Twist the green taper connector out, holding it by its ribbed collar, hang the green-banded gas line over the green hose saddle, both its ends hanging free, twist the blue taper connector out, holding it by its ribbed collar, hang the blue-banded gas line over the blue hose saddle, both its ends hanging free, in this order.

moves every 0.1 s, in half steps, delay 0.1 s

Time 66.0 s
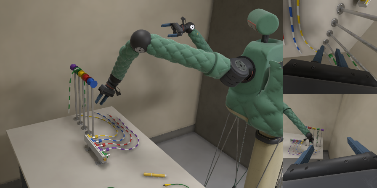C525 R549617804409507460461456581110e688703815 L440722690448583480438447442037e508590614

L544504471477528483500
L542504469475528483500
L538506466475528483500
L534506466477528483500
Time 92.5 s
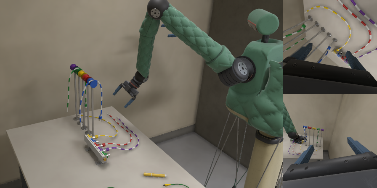C525 R550617804408507460461456581110e688703815 L474709678437576484567542438110e527552634

L502496500
hold
hold
hold
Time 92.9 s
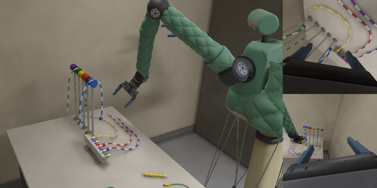C525 R550617804408507460461456581110e688703815 L474709678437576484567542438110e527552634

hold
hold
hold
hold
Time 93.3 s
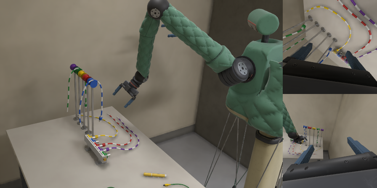C525 R550617804408507460461456581110e688703815 L474709678437576484567542438110e527552634

hold
hold
hold
hold
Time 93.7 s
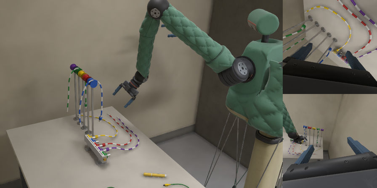C525 R550617804408507460461456581110e688703815 L474709678437576484567542438110e527552634

hold
hold
hold
hold
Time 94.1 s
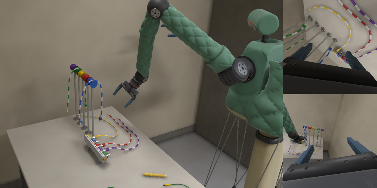C525 R550617804408507460461456581110e688703815 L474709678437576484567542438110e527552634

hold
hold
